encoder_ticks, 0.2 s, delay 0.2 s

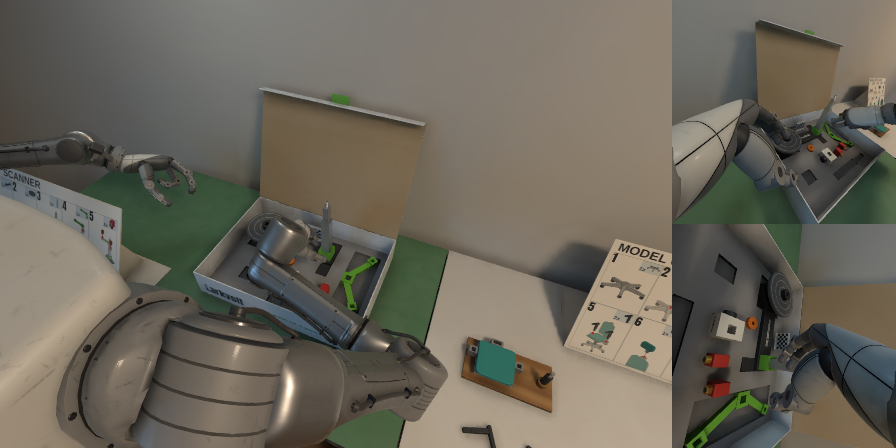R joints 29 32 -63 121 -1 -85 11, 547 -104 969, 39 -47 -79, 63 76 -14, 47, tips 13 19 134, 25 84 135, 7 81 135, -11 44 71. L joints 11 78 -27 126 97 -31 29, 497 261 1077, -20 -70 -68, -96 28 0, 50, tips 13 -18 134, 25 -84 135, 7 -84 135, -11 -43 72. Torso joints 874. Base. Camera 19 -368 1678, 65 26 -72, 39 -92 2
2382,2413,1330,3429,2041,1078,2179,47,13,19,134,25,84,135,7,81,135,-11,44,71,2176,2935,1740,3486,3151,1695,2381,50,13,-18,134,25,-84,135,7,-84,135,-11,-43,72,874,0,0,2048

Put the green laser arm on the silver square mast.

2324,2318,1411,3367,1973,930,2388,31,14,26,134,25,75,135,7,73,135,-11,44,71,2177,2935,1740,3487,3151,1695,2382,49,13,-18,134,26,-84,135,7,-84,135,-11,-44,72,874,0,0,2048
